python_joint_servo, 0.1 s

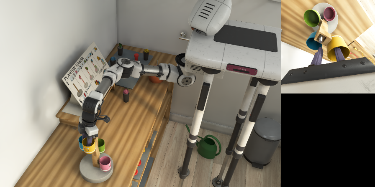R joints -22 104 -90 68 -84 88 -138, 602 553 1042, 12 13 -98, -75 66 -1, 36. Torso joints 653. Base. Camera 129 1384 2164, 19 -73 -66, -96 -29 4
arm.servo_j([-0.390, 1.814, -1.567, 1.194, -1.469, 1.535, -2.406])
arm.gripper.move(0.036)
torso.move(0.653)
base.move(0.000, 0.000, 0.000)

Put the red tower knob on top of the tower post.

arm.servo_j([-0.394, 1.830, -1.557, 1.181, -1.459, 1.551, -2.413])
